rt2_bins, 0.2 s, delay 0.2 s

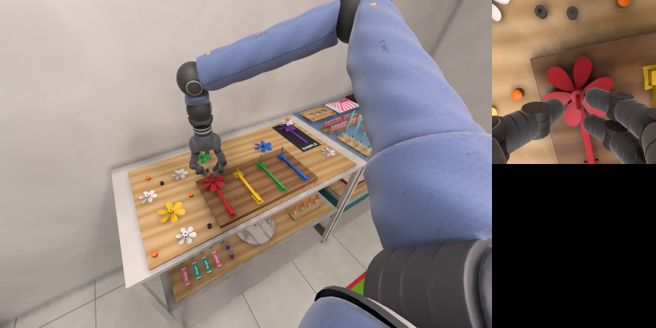R 711 -189 109, -1 -1 -100, -21 -98 1, 20, tips 0 -22 177, 15 21 178, -15 21 178. Base. Head -28 41. Camera 131 -44 659, 66 -35 -66, -47 -89 0

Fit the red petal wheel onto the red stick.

0 129 128 128 128 128 128 220 128 128 128 128 128 128 128 128 128 128 128 128 128 128
